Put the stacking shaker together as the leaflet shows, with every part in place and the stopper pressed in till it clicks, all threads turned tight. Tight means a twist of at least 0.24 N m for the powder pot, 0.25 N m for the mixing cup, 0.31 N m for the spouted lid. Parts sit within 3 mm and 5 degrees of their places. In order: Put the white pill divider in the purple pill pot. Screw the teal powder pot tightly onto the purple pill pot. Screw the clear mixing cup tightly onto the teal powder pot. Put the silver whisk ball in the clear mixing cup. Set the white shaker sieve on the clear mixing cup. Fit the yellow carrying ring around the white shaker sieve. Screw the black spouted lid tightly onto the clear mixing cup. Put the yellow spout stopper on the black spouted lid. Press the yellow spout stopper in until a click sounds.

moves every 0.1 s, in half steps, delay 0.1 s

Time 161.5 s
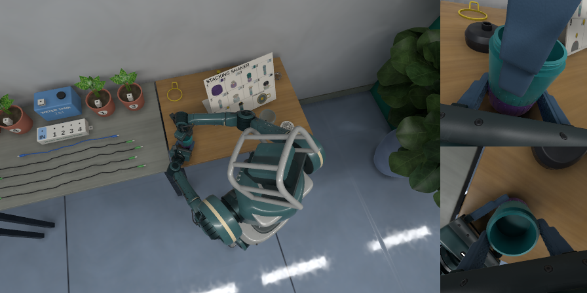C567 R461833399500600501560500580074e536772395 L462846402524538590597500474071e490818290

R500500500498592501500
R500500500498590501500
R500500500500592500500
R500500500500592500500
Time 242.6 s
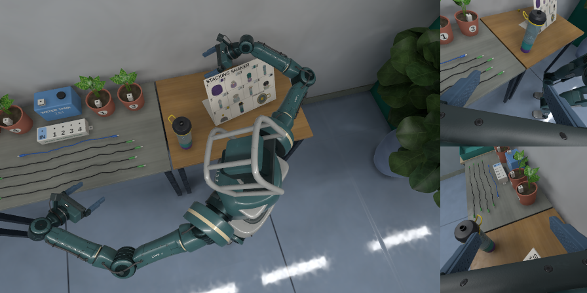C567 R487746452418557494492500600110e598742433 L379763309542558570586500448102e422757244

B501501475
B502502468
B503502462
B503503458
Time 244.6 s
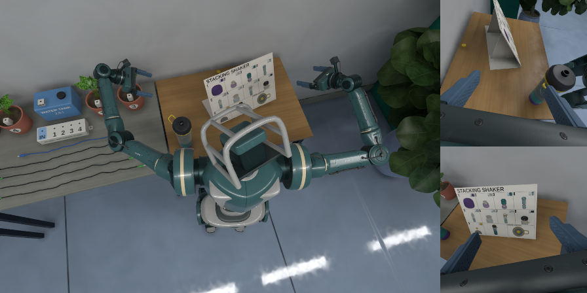C567 R607746440445557561574500567110e659742340 L428763438581558509511500401102e403757365

B505505418
B505505420
B505504422
B506504425
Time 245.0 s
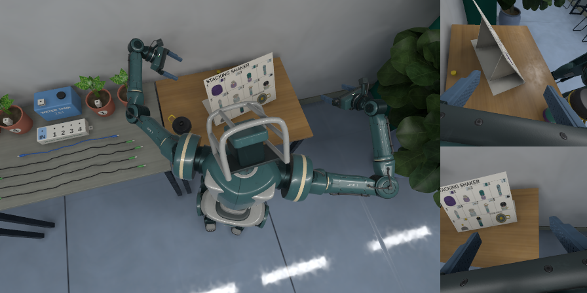C567 R634746418462557573589500546110e659742308 L460763461581558488486500401102e417757396

B505504428
B505504432
B504504436
B504504440
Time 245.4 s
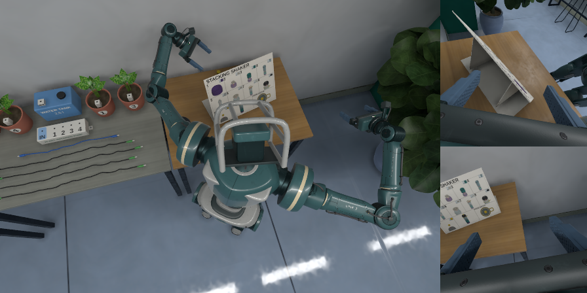C567 R650746397477557579596500528110e653742281 L488763473577558473467500406102e436757420

B504503445
B503503451
B503502456
B503502462
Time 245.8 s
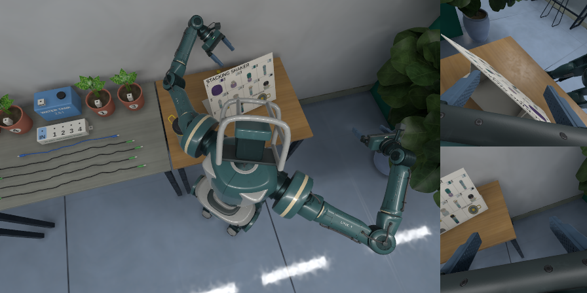C567 R661746375491557581599500511110e644742262 L515763479571558460451500413102e453757436

B502502467
B501502474
B501501480
B501501486
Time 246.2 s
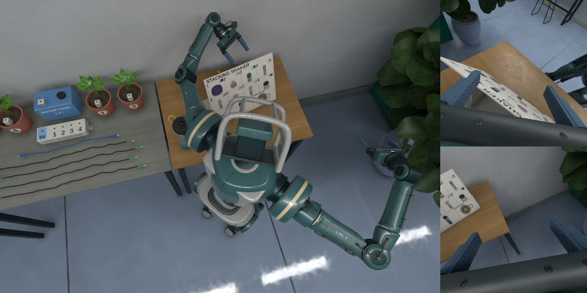C567 R666746360501557582600500499110e637742251 L534763480566558452441500419102e465757443

B501500493
hold
hold
hold
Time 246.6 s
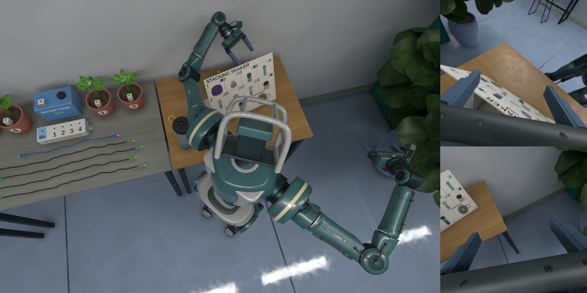C567 R667746356503557582600500496110e635742248 L538763480564558450439500421102e468757445

hold
hold
L480496502502496503460
L455492505503492505460
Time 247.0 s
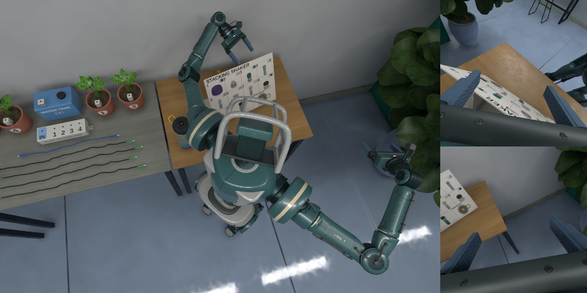C567 R667746356503557582600500496110e635742248 L538763480565558450439500421102e468757445

L426492513507486508460
L410500520507478512460
L405516527507468512462
L410536536506458510500
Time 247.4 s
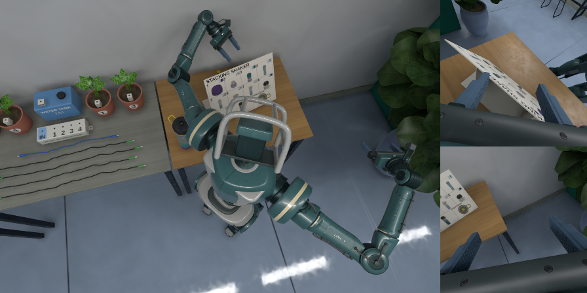C567 R667746356503557582600500496110e635742248 L523762482566564460448500415075e457755441

L427556542503452510500
L442572547501450506500
L458586547500448504500
L468594549499448503500
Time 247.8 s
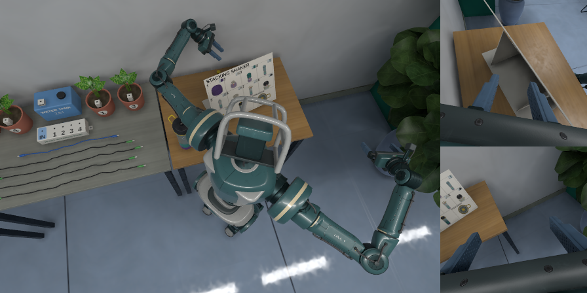C567 R667746356503557582600500496110e635742248 L507774491571569485479500402046e439749431

L480596549500448500500
L485600550499448498500
L490602547499450498500
L495602547501452497500
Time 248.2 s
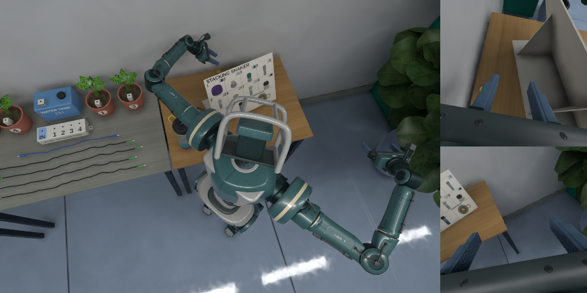C567 R667746356503557582600500496110e635742248 L501797502570569516522499402046e433742426

L500602544502452496500
L502602543502452496500
L505600541502454496500
L507598540502458496500
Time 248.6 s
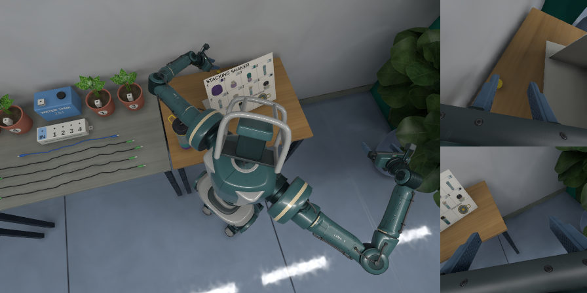C567 R667746356503557582600500496110e635742248 L500816510564567537551500414046e435750428

L507582533502464496500e531552514
L507562524502474496500
L506530515502486499500
hold
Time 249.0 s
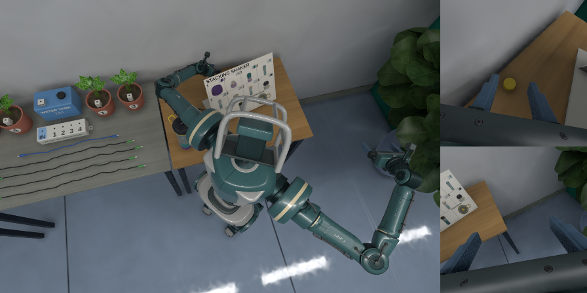C567 R667746356503557582600500496110e635741248 L501834517554565554571500430046e441761430

hold
hold
L504518507
L508536514
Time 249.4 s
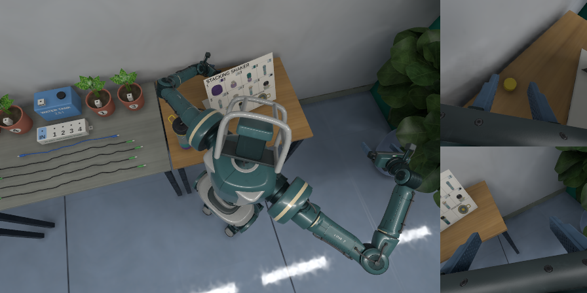C567 R667746356503557582600500496110e635741248 L502835518552565555572500431046e442762430

L515548519
L517548522
L514536517500498500500
L509522511
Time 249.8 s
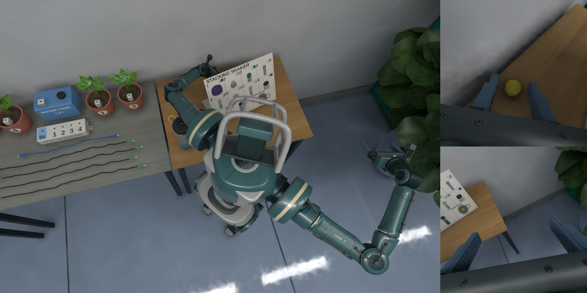C567 R667746356503557582600500496110e635741248 L505845522553565555572500431046e449772431

L504508507
hold
hold
hold
L499500498500500500470
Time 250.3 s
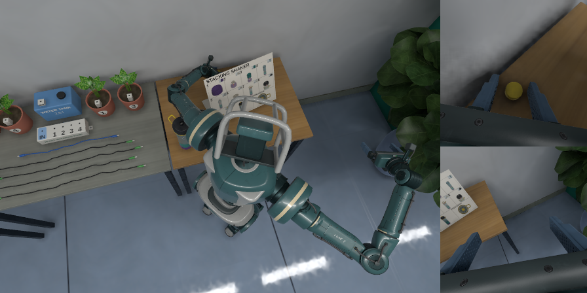C567 R667746356503557582600500496110e635741248 L506847523552565555573500431046e452775432

hold
hold
hold
hold
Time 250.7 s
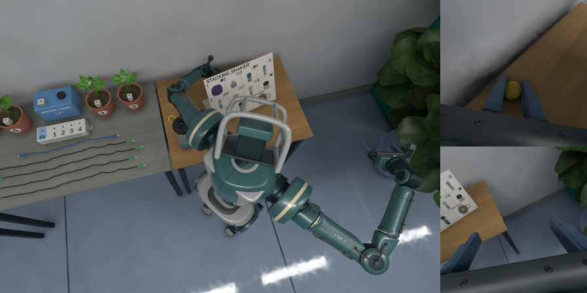C567 R667746356503557582600500496110e635741248 L506847523552565555573500431025e452775432

hold
L500496500
L500490500
L502482499500504500490
L505474493500508500500
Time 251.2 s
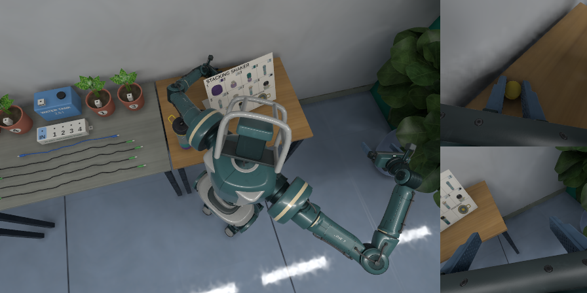C567 R667746356503557582600500496110e635741248 L506846523552565555573500431024e451774432

L515456478500520500500
L526434457500538500500
L535412445502552499500
L539396440502556499500
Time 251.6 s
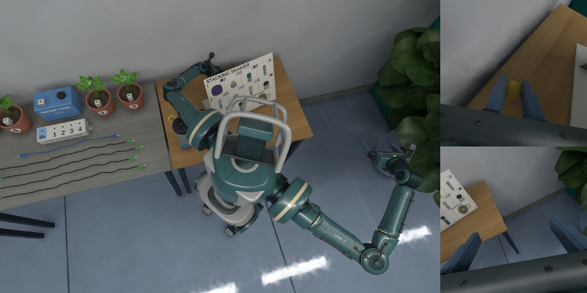C567 R667746356503557582600500496110e635741248 L508839520558565549565500424024e446769431

L542388445500552500500
L541384455500544500500
L539382471500530500500
L536382491499514498500
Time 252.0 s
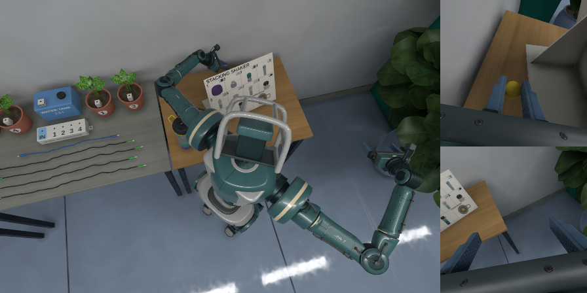C567 R667746356503557582600500496110e635741248 L517814507572565522529501404024e442759431

L531382514499496498500
L529388534500480500500
L523406544500470500500
L518432543499468498500
